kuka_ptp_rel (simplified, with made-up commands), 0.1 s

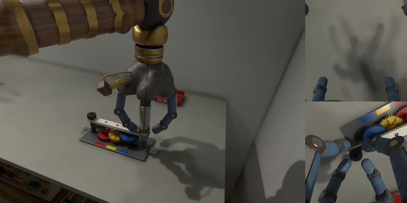R joints 81 25 -52 81 20 -97 -48, 501 -666 77, 0 1 -100, 95 31 1, 36, tips 0 -28 179, 28 0 179, 0 28 179, -28 0 179. L joints 79 12 -85 98 59 -98 30, 515 76 135, -13 -71 -69, -94 -12 31, 195, tips 0 110 179, 110 0 179, 0 -110 179, -110 0 179. Torso joints 524. Base. Camera 142 -796 374, 82 26 -50, 34 -94 6

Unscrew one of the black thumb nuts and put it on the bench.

R: PTP_REL {A1 -1.11, A2 -0.53, A3 1.88, A4 -0.05, A5 -0.87, A6 -0.15, A7 10.36}
L: PTP_REL {A1 0.05, A2 -0.03, A3 -0.04, A4 -0.08, A5 -0.05, A6 0.04, A7 -0.08}
